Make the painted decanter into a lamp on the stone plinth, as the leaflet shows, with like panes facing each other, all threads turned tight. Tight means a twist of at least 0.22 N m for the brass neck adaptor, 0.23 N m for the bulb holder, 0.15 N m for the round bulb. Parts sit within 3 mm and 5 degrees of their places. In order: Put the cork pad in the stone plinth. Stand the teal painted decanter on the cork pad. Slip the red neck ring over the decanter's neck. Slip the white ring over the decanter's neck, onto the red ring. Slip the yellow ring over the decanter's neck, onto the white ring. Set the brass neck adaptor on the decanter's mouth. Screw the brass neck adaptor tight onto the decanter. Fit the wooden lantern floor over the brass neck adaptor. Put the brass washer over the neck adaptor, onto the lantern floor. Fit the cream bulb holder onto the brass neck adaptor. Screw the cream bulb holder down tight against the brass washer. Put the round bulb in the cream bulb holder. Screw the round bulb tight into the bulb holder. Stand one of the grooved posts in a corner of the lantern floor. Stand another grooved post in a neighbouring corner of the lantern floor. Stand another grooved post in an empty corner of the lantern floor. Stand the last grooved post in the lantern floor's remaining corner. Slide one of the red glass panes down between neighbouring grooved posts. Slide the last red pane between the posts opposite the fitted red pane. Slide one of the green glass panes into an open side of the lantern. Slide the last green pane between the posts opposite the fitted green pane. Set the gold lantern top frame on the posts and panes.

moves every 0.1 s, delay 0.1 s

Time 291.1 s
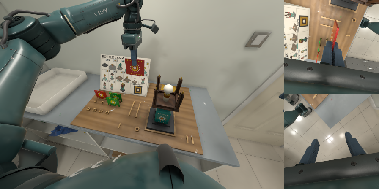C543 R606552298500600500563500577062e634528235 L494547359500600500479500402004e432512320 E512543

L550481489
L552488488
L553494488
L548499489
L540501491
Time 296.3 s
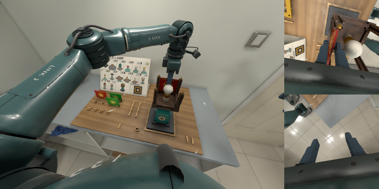C543 R606552298500600500563500577062e634528235 L533568350499600501477501403017e465519321 E512543

L499477500
L495469502
L488469504
L474478509
L462489513500500500504
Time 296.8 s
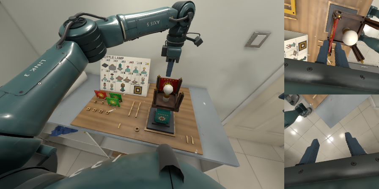C543 R606552298500600500563500577062e634528235 L530556351499600501477501403017e464514319 E512543

L453501516
L451509517
L451518516e457507503
L452524516
L454527515
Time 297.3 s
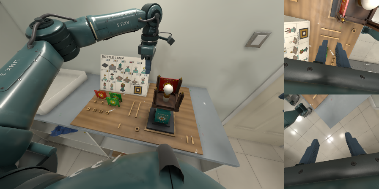C543 R606552298500600500563500577062e634528235 L502561360499600501477501403021e438516322 E512543

L454527515
L454527516500499500500
L454527516
L454528516
L455527515
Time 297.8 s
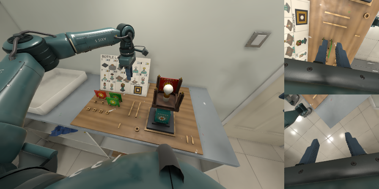C543 R606552298500600500563500577062e634528235 L480574368499600501478500403021e423523321 E512543

L455527515
L455527515
L454528515
L454527516500499500500e483510492
L455527516e486508492
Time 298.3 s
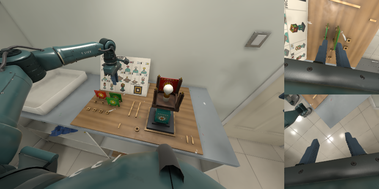C543 R606552298500600500563500577062e634528235 L456589376499600500478500403021e411531317 E512543

L455526515
L454527515500500500500
L454527516
L456527515
L460524514
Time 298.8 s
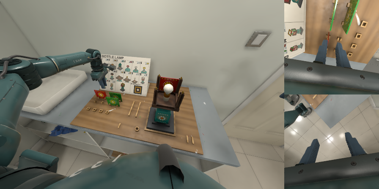C543 R606551298500600500563500577062e634528235 L431603384500600500478500402021e406536314 E512543

L467519511
L477513508
L489507504
hold
hold
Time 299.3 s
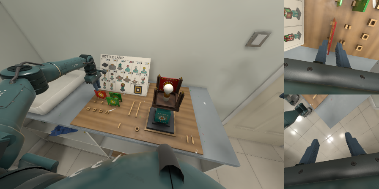C543 R606551298500600500563500577062e634528235 L418610388500600500478500402021e407542315 E512543

L500499500500499500500
hold
L501502500
L501511500
L500521500
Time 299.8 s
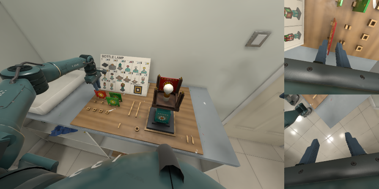C543 R606551298500600500563500577062e634528235 L418611388500600500479500402021e407542315 E512543

L500525501
L500523500
L501515500
L500506500
L500502500
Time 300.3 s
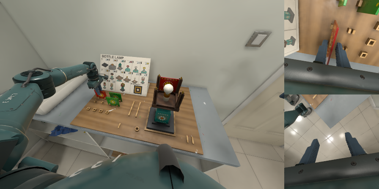C543 R606551298500600500563500577062e634528235 L419621388500600500479500402021e410547316 E512543

hold
L499500500500500500480
hold
L500500500
hold
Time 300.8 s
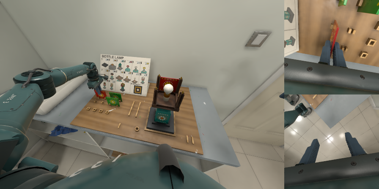C543 R606551298500600500563500577062e634528235 L418621388500600500479500402004e410547316 E512543

hold
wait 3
L500489500
L500478500
L502469499
L505465497
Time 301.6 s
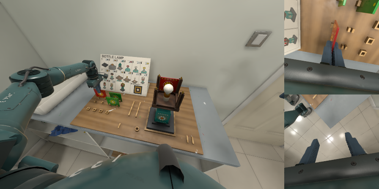C543 R606551298500600500563500577062e634528235 L418617388500600500479500402004e409545315 E512543

L511460494
L519457489
L527460484500500500500
L533465480
L537470478e495484496
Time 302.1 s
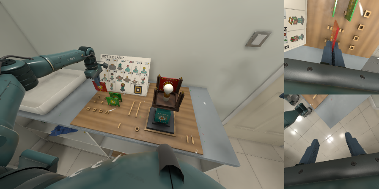C543 R606551298500600500563500577062e634528235 L426597384500600501479500402004e403535312 E512543

L540472477e498483497
L541473476
L541474476
L541474476
L541474476
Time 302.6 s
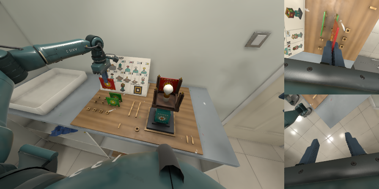C543 R606552298500600500563500577062e634528235 L447582371500600501479501402004e402528311 E512543

L541473476
L541473476500500500500
L541473476
L540473477
L540474476e522482506
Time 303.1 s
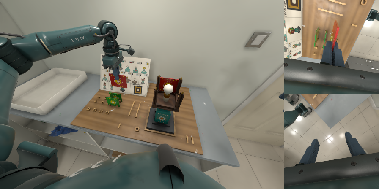C543 R606552298500600500563500577062e634528235 L469568359500600501479501402004e409522314 E512543

L540474476
L540474476
L540474477
L541473476
L541474476
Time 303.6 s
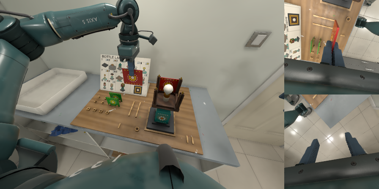C543 R606552298500600500563500577062e634528235 L491554346500600501479501402004e422512317 E512543

L541474476
L541476476
L542481475500501500500e538482496
L543486475
L539492477
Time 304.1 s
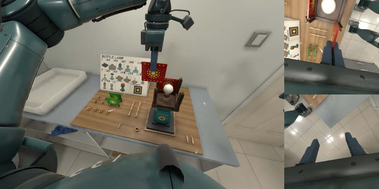C543 R606552298500600500563500577062e634528235 L513541333499600501479501402004e442503317 E512543

L532497481
L520504488
L510509494
L503508498
L501504500
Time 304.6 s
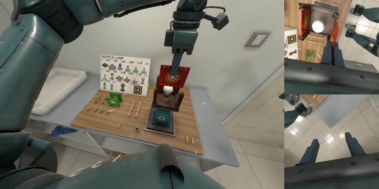C543 R606552298500600500563500577062e634528235 L527541324499600501479501402004e454501316 E512543

hold
hold
hold
L499501500
L499502501499501499500
L499503501
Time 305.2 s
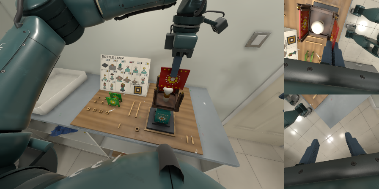C543 R606552298500600500563500577062e634528235 L527542324500600501478501402004e454502316 E512543

L499503501499501498500
L498503501500501498500
L498503501500500497500
L499503500499500497500
L500503500499500497500
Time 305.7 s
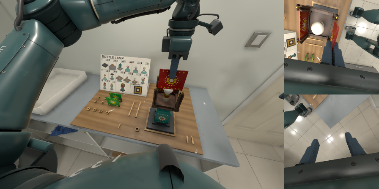C543 R606552298500600500563500577062e634528235 L527544325504600500477501403004e451504317 E512543

L500503500
L500503500
L500503500
L500503500
L499503500
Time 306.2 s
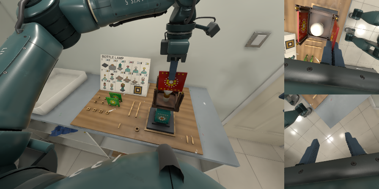C543 R606552298500600500563500577062e634528235 L527546325506600499477500403004e450505318 E512543

L498503500
L498504500
L499505500500500501500
L501504500500500502500
L502503500501500503500
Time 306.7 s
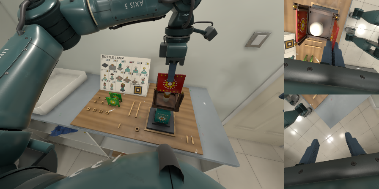C543 R606552298500600500563500577062e634528235 L526548325505600499477500403004e449506318 E512543

L503503500501500503500
L502503499501500503500
hold
hold
hold
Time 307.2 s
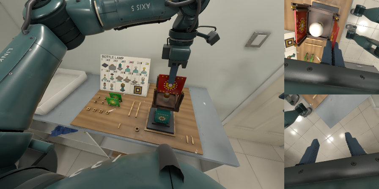C543 R606552298500600500563500577062e634528235 L527549325500600501477501403004e452505318 E512543

L500506500500500501500
L500514500
L501521500500500501500
L501524500
L500526500
L500525500
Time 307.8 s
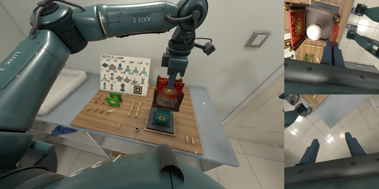C543 R606552298500600500563500577062e634528235 L527557325499600501477500403004e453509319 E512543

L500522500
L500519500500500500513
L500511500
L500504500
hold
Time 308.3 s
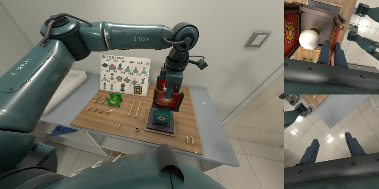C543 R606552298500600500563500577062e634528235 L527568325499600500477500403016e452514321 E512543

hold
hold
hold
L500488500
L499477501
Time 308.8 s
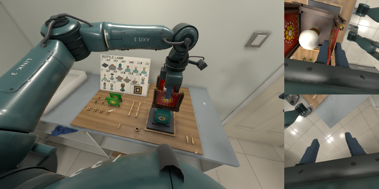C543 R606552298500600500563500577062e634528235 L527568325499600500477500403017e452514321 E512543

L495469503e497483494
L489470506
L477478513
L465491519500500500504
L457503523
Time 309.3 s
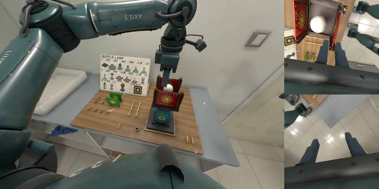C543 R606552298500600500563500577062e634528235 L520554329499600501477500403017e448508319 E512543

L455513524
L457523524500499500500
L460530523
L462534522
L463534521e471516496
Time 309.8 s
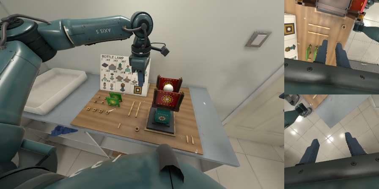C543 R606551298500600500563500577062e634528235 L497564341500600501478501403021e427515320 E512543

L463534521
L462534520
L462534521500499500500
L463533521
L462534521
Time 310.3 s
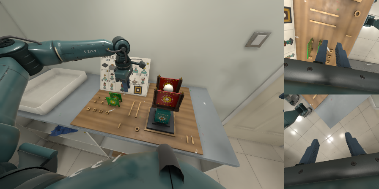C543 R606552298500600500563500577062e634528235 L477583352500600500478500402021e412525317 E512543

L462534521
L462534521
L463533521
L464532520500499500500
L466531519e493509495
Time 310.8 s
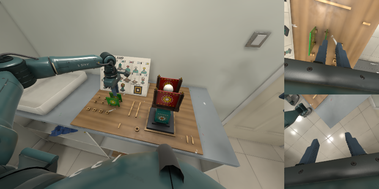C543 R606552298500600500563500577062e634528235 L457601364500600500478500402021e404534313 E512543

L472525515
L481516510
L491508505
L497502502
hold
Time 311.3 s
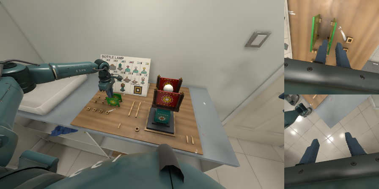C543 R606552298500600500563500577062e634528235 L446611369500600500479500402021e402538312 E512543

L500500500
L501502500
L501511500
L500521500
L500525500
L500522500
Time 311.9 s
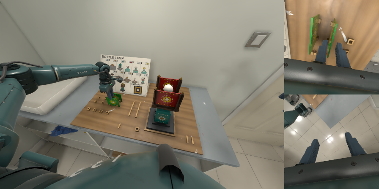C543 R606552298500600500563500577062e634528235 L446615369500600500479500402021e402540312 E512543

L501515500
L500507500
L500502500
hold
L500500500500500500480
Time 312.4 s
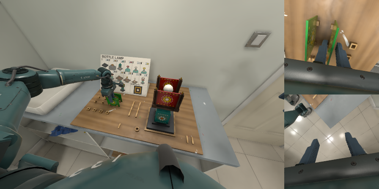C543 R606552298500600500563500577062e634528235 L446622369500600500479500402021e403543313 E512543

hold
hold
hold
hold
hold
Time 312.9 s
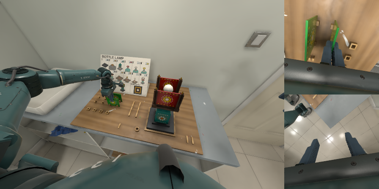C543 R606552298500600500563500577062e634528235 L446622369500600500479500402004e403543313 E512543

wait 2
L500489500
L501477500
L504468499
L509466496
L519464493
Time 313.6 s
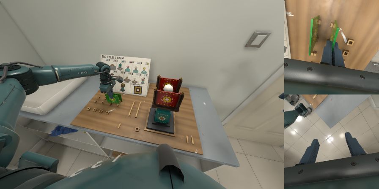C543 R606552298500600500563500577062e634528235 L448612369500600500479500402004e402540312 E512543

L529462490
L535462487
L538463486500501500500e515482508
L538464486e517481508
L539463486
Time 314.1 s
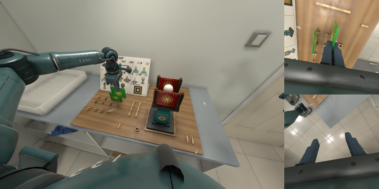C543 R606552298500600500563500577062e634528235 L464592363500600500478500402004e406531314 E512543

L539463486
L539463485
L538464486
L538464487500502500500
L538464486500511500500
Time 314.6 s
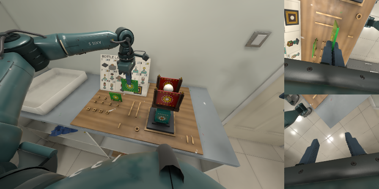C543 R606551298500600500563500577062e634528235 L485572355500600500478500402004e418522318 E512543

L539463486500522500500
L538463486500529500500
L538463486500532500500
L538463486500533500500
L539465486500533500500e539482497
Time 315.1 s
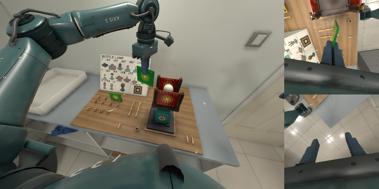C543 R606551298500600500563500577062e634528235 L505553348499600500437500422004e435513321 E512543

L542469485500534500500e541483494
L544474484500536500500e544486492
L547482483500540500500e546486488
L548489483500542499500e546490486
L545495484500540499500
